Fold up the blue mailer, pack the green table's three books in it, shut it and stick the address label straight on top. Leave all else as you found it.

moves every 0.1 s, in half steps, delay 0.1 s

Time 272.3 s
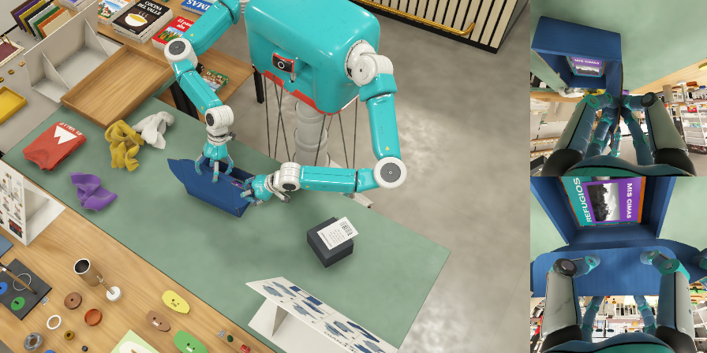C555 R427818489479593470521474406070t500458623i546500624m500542623r459500623e403762568 L453830472428568517529551419005t500510620i506500619m500492621r492500620e564790458

R506450502518500486500
R502480501i498500499
Ri498500499
hold
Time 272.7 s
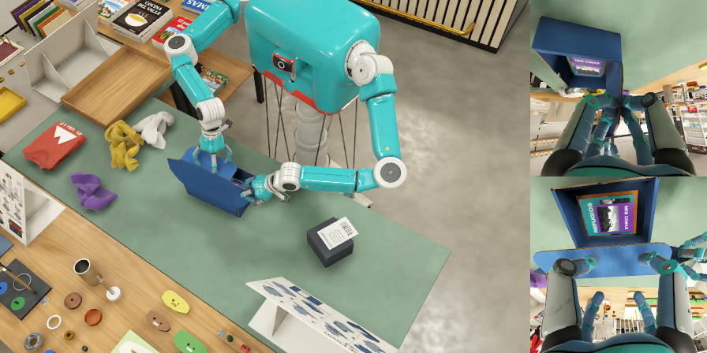C555 R428808490488598483519485403070t500458623i543500624m500542623r459500623e405756566 L453830472428568517529551419005t500510620i506500619m500492621r492500620e564790458

hold
hold
R501494527501478504500t500501500i499500500m500499500r501500500
R499490554502456509500t500505499i493500499m500493499r507500499
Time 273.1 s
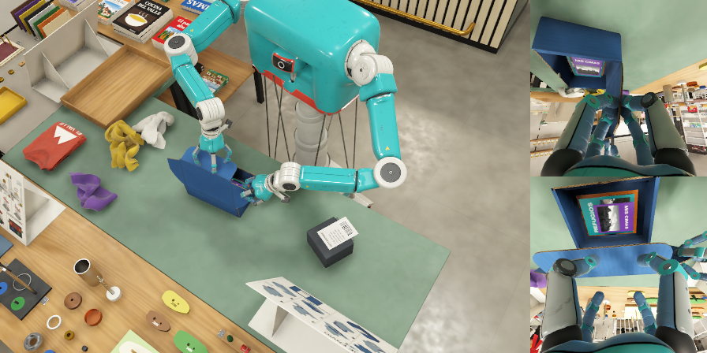C555 R428808490488598483519485403070t500458623i541500623m500542623r459500623e405756566 L453830472428568517529551419005t500510620i506500619m500492621r492500620e564790458

R498490566501448511500t500503500i497500500m500497500r503500500e451486551
R500496566501448511500t500505499i493500499m500493499r507500499
R503506569503450513500t500512498i483500496m500484496r516500496
R505514572503450513500t500501500i498500500m500499500r501500500 Li477499481m500525480r527499476
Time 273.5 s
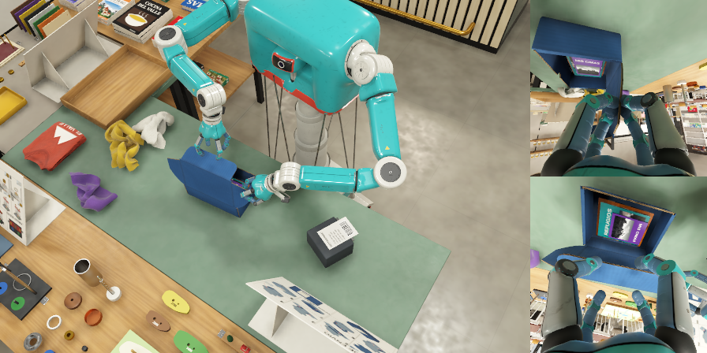C555 R428807503487597478554489416063t500462623i537500623m500538623r463500623e395754575 L453830472428568517529551419005t500510620i506500619m500492621r492500620e564790458

R506524568504450514500t500505499i493500499m500493499r506500499
R504536559504450514500t500497501i506500502m500505502r494500502
R501548542504450514500
R498558529504450516500t500498501i503500501m500502501r498500501
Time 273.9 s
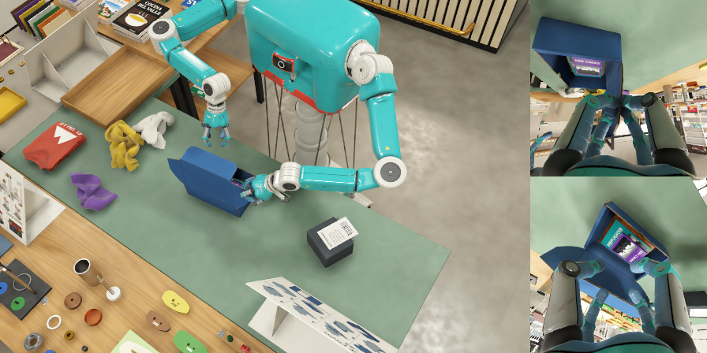C555 R429813517485596475582497442050t500467622i530500622m500530622r470500621e389755585 L453830472428568517529551419005t500510620i506500619m500492621r492500620e564790458

R497566518506450516500t500500501i502500501m500502501r498500501 Li477499480r527499476
R497570512506450514500 Li477499480r527499476
R495572509506450514500 Li477499480r527499476
R495572509506452516500i499500500m500499500r501500500 Li477499480r527499476
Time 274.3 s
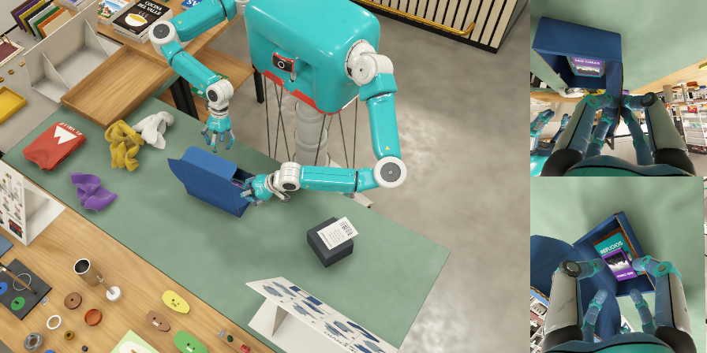C555 R428827521484595473597510477054t500466623i534500623m500534623r466500623e388760588 L453830472428568517529551419005t500510620i506500619m500492621r492500620e564790458

R495570509506452516500i499500500m500499500r501500500 Li477499480r527499476
R495570509504454514500e508518494 Li477499480r527499476
R496568505503466511500e510524493 Li477499480r527499475
R499564504502480507500 Li477499480r527499475
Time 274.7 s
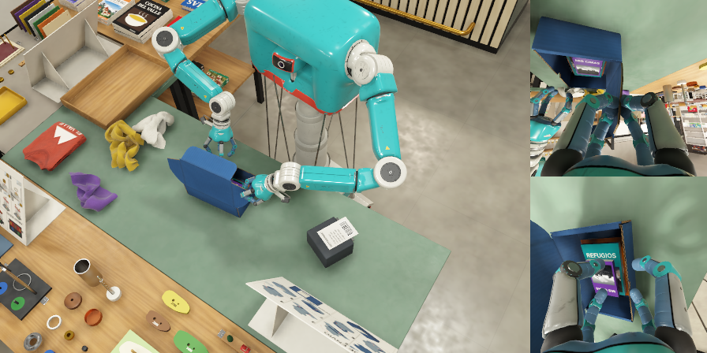C555 R427844523483594471597521514054t500466623i533500623m500533623r467500623e389765588 L453830472428568517529551419005t500510620i506500619m500492621r492500620e564790458

R501564504501490502500 Li477499480r527499475
R501556502 Li477499480r527499475
R503532505 Li477499481r527499476
R504508507 Li477499481r527499476
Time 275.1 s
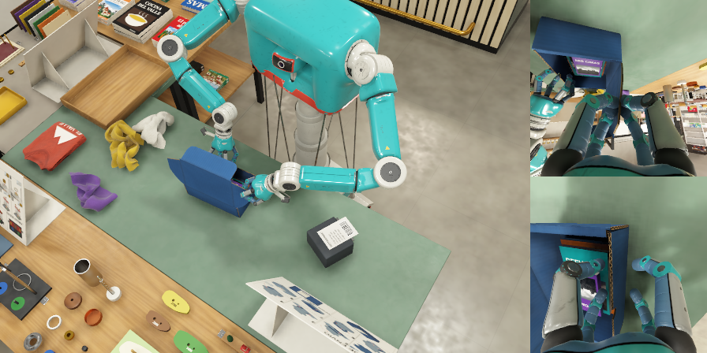C555 R427858524483594470594524524054t500466623i533500623m500533623r467500623e392773587 L453830472428568517529551419005t500510620i506500619m500492621r492500620e564790458

Li477499481r527499476
R501496502 Li477499480r528499475
Li477499480r528499475
Li477499480r528499475
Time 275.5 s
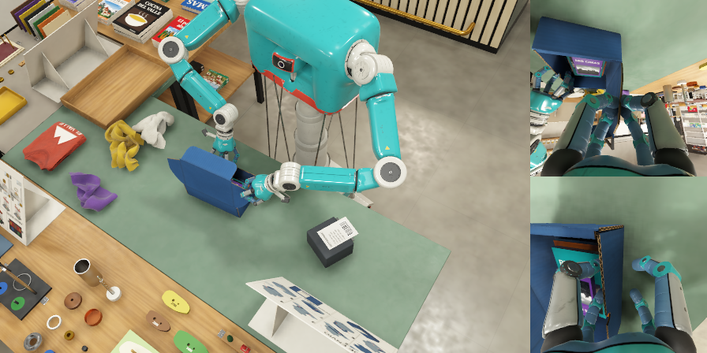C555 R427859525483594470594524523054t500466623i533500623m500533623r467500623e392774587 L453830472428568517529551419005t500510620i506500619m500492621r492500620e564790458

L504504499498498499500i477499480r528499475
R501498502 L506506502493490502500i477499480r528499475
R506498508500502500500 L508506502488484505500i477498480r528499475
R516498511500506500500 L508506500491492504500i477498480m500525481r528499475
R521496512500510500500 L507504498496502501500i477498480r528499475
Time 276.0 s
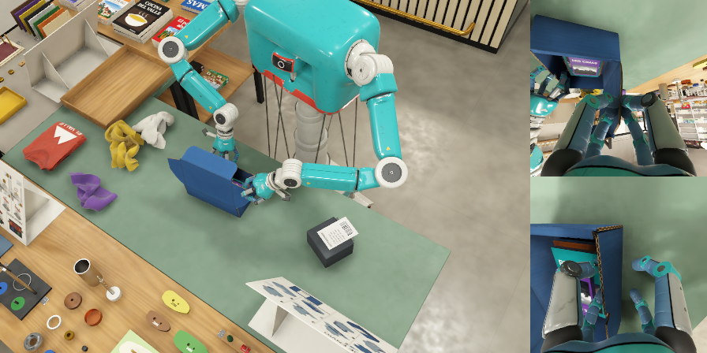C555 R428859525483594470594524523054t500466623i533500623m500533623r467500623e392774588 L454830473426566510532548418005t500510620i506500619m500492621r492500620e565792460

R525498513500510500500t500501500 L504504499498508499500i477498480r528499475
R525498513500512500500 L504502501498510499500i477498480r528499475
R527498514500512500500 L506502502498510499500i477498480r528499475
R529498514500512500500 L506502502500510500500i477498480r528498475
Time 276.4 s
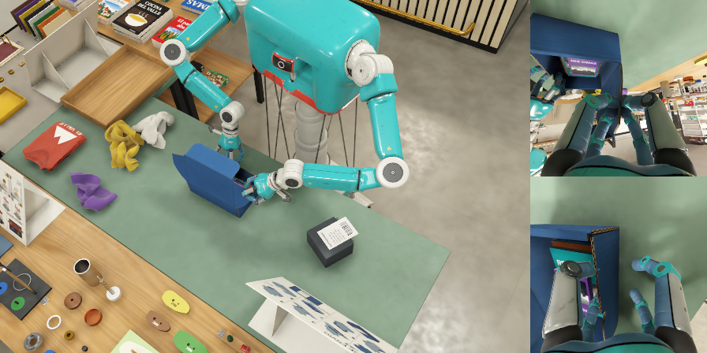C555 R432859528481594471596524515054t500466623i533500623m500533623r467500623e393777587 L454830473426566513527547416005t500510620i506500619m500492621r492500620e566791459

R529498514500512500500 L506500502501510498500i477498480r528498475
R529498514500512500500 L504500501499512498500i477498480r528498475
R528498512500512500500 L503500503498512499500i476498480r528498475
R528498512500512500500t500501499 L505500504500510500500i477498480r528498475
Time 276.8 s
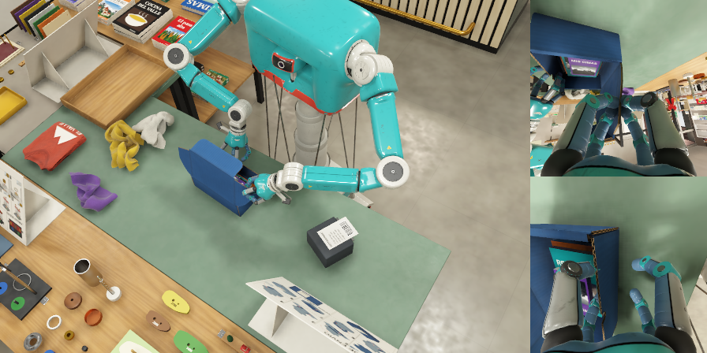C555 R438859530479594473597524507054t500466623i533500623m500533623r466500623e396780585 L455830474427566520519547414005t500510620i506500619m500492621r492500620e565788458

R530498512500512500500 L505500504500510500500i476498480r528498475
R528498512499510502500r501500500 L505500504498510499500i476498480r528498475
R519498507499506502500t500501500 L504500501t500486491i477498480r528498475
Li476498479r528498475
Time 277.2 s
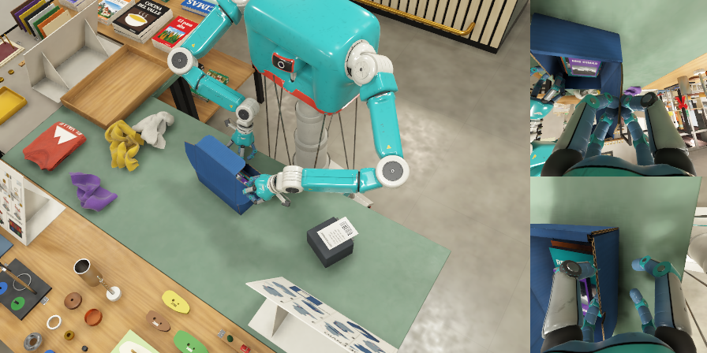C555 R444859532476594475597524499053t500467623i533500623m500533623r466500623e399783583 L455830475429565526512547413005t500510620i506500619m500492621r492500620e565786457

R497494497500502500500r502500500 Li476498479r528498475
R492490492 Li476498479r528498475
R492492492t500501500r501500500 Li476498480r528498475
Rt500499500 Li476498480r528498475
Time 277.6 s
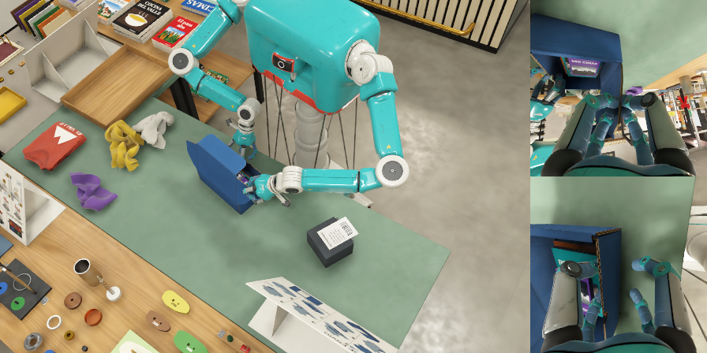C555 R444858532476594475597525498053t500467623i533500623m500533623r467500623e399783583 L455831475429566526511547412005t500510620i506500619m500492621r492500620e565786457

Rt500499500r499500500 Li476498480r528498475
Li476498480r528498475
R500492500 Li476498480r528498475
R500464500 Li476498480m499524482r528498475
R498436501499502498500 Li476498480r528498475
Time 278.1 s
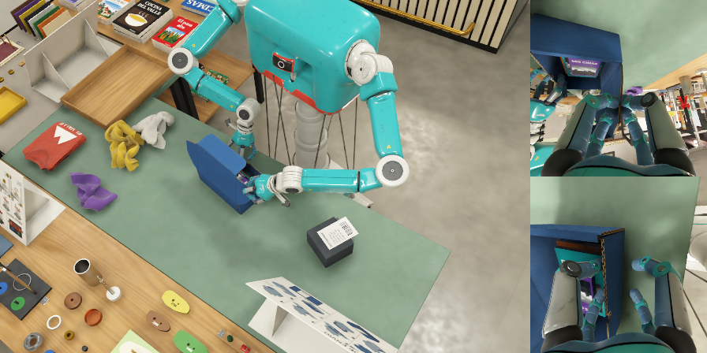C555 R443857531476594475597525498053t500467623i533500623m500533623r467500623e399783583 L455830475429566526511547412005t500510620i506500619m500492621r492500620e565786457

R483428510496502493500 Li476498480m499524482r528498475
R462432523493498488500 Li476498480m499524482r528498475
R442440538491494481500 Li476498480m499524482r528498475
R428448548486492475500 Li476498480m499524482r528498475
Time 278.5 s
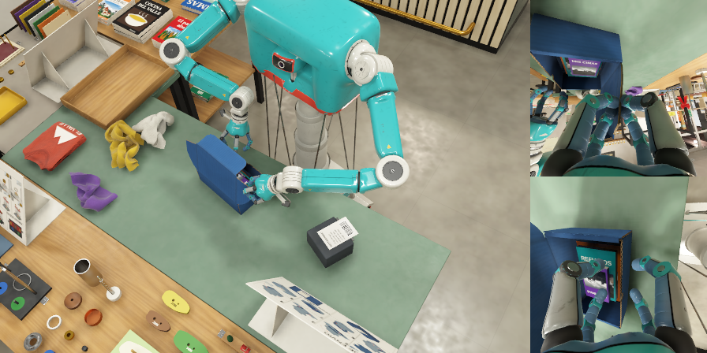C555 R439844534480594472598519497053t500467623i533500623m500533623r467500623e391774588 L456830475429566526511547412005t500510620i506500619m500492621r492500620e565786457

R423452551483492470500 Li476498480m499524482r528498475
R425454545483492470500i498500500m500499500r501500500 Li476498480m499524482r528498475
R425458531481496472500t500501500i499500500 Li476498479r528498474
R427462515476500473500t500500501 Li476498479r528498474
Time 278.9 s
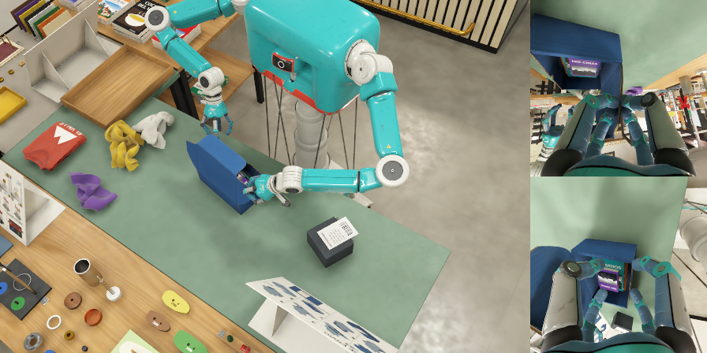C555 R423833544501592461600499502053t500467623i533500623m500533623r467500623e379761618 L456830475429566526511547412005t500510620i506500619m500492621r492500620e565786457

R432466500475504472500t500504499i494500498m500494498r506500498 Li476498479m499524482r528498474
R437470487476506473500t500502500i499500500m500499500r501500500 Li476498479m499524482r528498474
R442474476476508475500 Li476498479m499524482r528498474
R446478470473510476500i500500501m500501500r499500500 Li476498479m499524482r528498474
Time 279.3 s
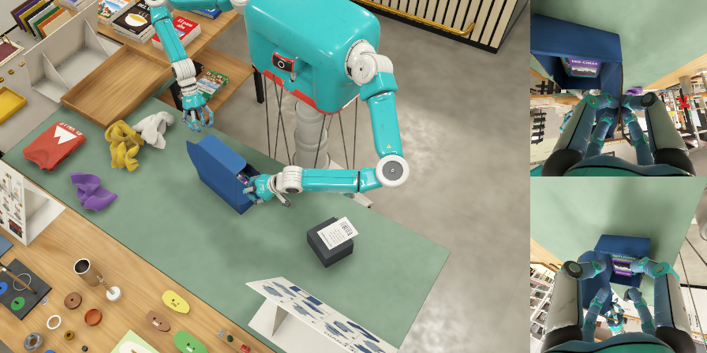C555 R408826544519582446598479502047t500469623i529500622m500530622r470500622e379752637 L456831475429566526511547412005t500510620i506500619m500492621r492500620e565786457

R446480470473510476500i501500500m500500501r500500501 Li476498479m499524482r528498474
R450480471477510479500r501500500 Li476498479m499524482r528498474
R470486481485506487500t500501500 Li476498479m499524482r528498474
Li476498479m499524482r528498474
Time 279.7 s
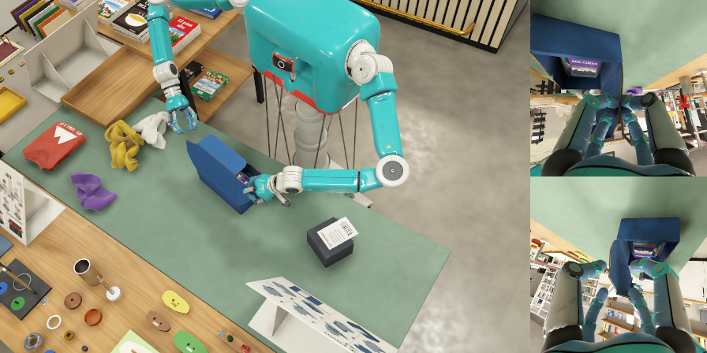C555 R396821537527566430593462500049t500469623i530500623m500531623r469500623e380755641 L456831475429566526511547412005t500510620i506500619m500492621r492500620e565786457

Li476498479m499524482r528498474
Rm500500499 Li476498479m499524482r528498474
Li476498479m499524482r528498474
Li476498479m499524482r528498474
R504504495t500502499i497500499m500496499r503500499 Li476498479m499524482r528498474
